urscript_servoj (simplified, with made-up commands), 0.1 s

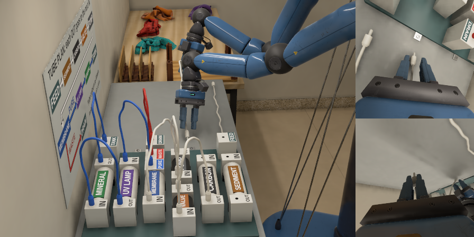R joints 36 14 103 29 -105 -61, 512 -404 113, 40 29 -87, -58 81 0, 13. L joints -41 45 40 -29 -95 -43, 568 -73 49, 19 47 -86, 97 4 23, 29. Torso joints 726. Base. Camera 859 1308 848, -16 -86 -48, -98 20 -3
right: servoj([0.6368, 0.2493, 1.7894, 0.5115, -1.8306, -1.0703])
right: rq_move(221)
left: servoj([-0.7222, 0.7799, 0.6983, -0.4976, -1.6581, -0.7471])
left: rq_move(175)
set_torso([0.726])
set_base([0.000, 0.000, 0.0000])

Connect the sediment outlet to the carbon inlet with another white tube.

right: servoj([0.6378, 0.2492, 1.7895, 0.5128, -1.8310, -1.0706])
right: rq_move(255)
left: servoj([-0.7139, 0.7873, 0.6444, -0.4967, -1.6123, -0.7290])
left: rq_move(174)
